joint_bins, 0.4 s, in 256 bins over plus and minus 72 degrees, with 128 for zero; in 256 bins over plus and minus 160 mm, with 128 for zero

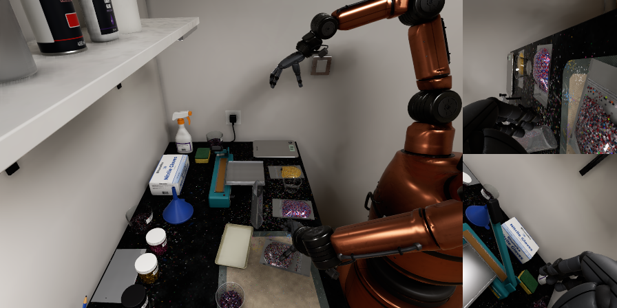R joints -8 10 -7 96 -26 39 10, 522 -237 414, 0 0 -100, 100 0 0, 81, tips 13 -10 103, 18 89 104, 3 90 105, -11 90 102. L joints 41 60 31 84 7 40 -150, 552 193 83, 49 -20 -85, 31 95 -5, 81, tips 13 10 103, 18 -89 104, 3 -90 105, -11 -90 102. Torso joints 162. Camera 662 703 717, 6 -84 -54, -100 -5 -3

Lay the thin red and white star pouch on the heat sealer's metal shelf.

128 128 128 128 128 128 128 255 128 128 128 128 128 128 128 128 128 128 128 128 128 139 127 128 126 116 125 255 128 128 128 128 128 128 128 128 128 128 128 128 128
